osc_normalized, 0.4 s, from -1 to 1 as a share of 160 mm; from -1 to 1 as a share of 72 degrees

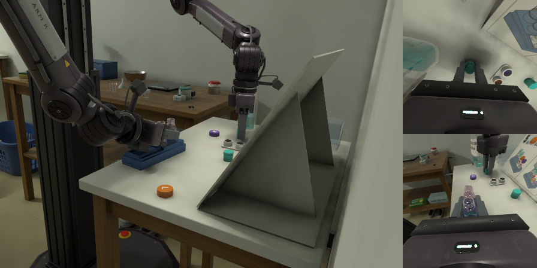R 264 -5 48, 6 95 -31, 100 -7 0, 26. L 366 205 16, 0 0 -100, 44 -90 0, 22. Base. Camera 691 -599 289, -47 83 -31, 86 51 5

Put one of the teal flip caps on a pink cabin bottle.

[0.000, 0.000, 0.000, 0.000, 0.000, 0.000, 1.00, 0.002, -0.005, 0.064, 0.000, 0.000, 0.000, 1.00, 0.000, 0.000, 0.000]
